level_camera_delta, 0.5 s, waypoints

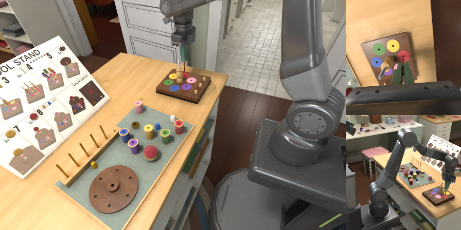R 22 423 765, 0 100 -1, 58 1 81, 5. Base. Camera 541, -5 71 70, 100 6 0

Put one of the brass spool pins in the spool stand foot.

R499521501500500500495 B500500500
